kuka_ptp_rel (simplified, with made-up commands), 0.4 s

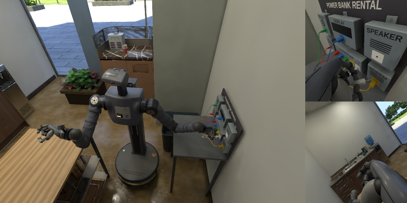R joints 49 8 -19 111 -85 -109 96, 504 -373 450, 63 -76 -16, -73 -65 23, 17, tips 17 24 106, 17 69 107, 6 43 74, -10 41 66, -21 39 60. L joints -12 32 67 117 -17 -115 93, 130 720 172, 21 48 -85, 92 -40 0, 1, tips 18 -34 106, 22 -55 108, 6 -45 62, -11 -43 56, -22 -42 51. Torso joints 678. Base. Camera 932 411 1142, -76 -16 -63, -18 98 -3

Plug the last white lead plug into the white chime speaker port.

R: PTP_REL {A1 0.11, A2 -0.05, A3 -0.06, A4 -0.03, A5 -0.07, A6 -0.02, A7 -0.10}
R: GRIP(17.3)
L: PTP_REL {A1 21.48, A2 1.48, A3 -3.44, A4 -9.79, A5 -25.86, A6 -0.29, A7 -5.61}
L: GRIP(0.1)
L: SET_thumb({thumb_x 0.4, thumb_y 2.0, thumb_z 1.1})
L: SET_index({index_x -0.7, index_y -2.5, index_z 1.2})
